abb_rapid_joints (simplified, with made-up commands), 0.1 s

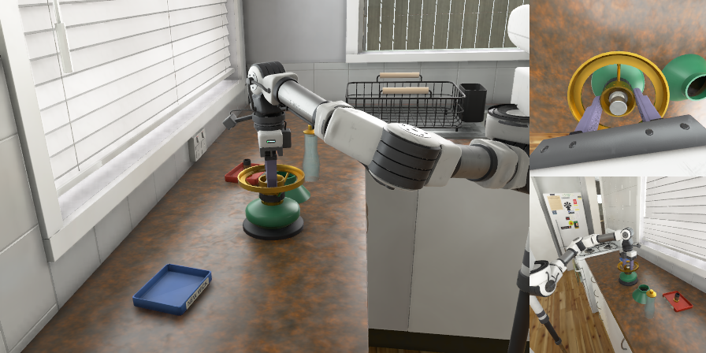R joints -50 104 76 97 75 101 118, 740 -3 112, 0 0 -100, 21 -98 0, 55. Torso joints 580. Base. Camera 573 1006 513, 16 -92 -36, -99 -16 -4
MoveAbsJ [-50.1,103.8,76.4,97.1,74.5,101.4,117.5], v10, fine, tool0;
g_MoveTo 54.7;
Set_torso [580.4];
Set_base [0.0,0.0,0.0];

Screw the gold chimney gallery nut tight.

MoveAbsJ [-50.4,104.1,77.8,97.4,73.9,100.0,138.1], v60, fine, tool0;
g_MoveTo 41.6;
Set_torso [581.5];
Set_base [0.0,0.2,0.0];
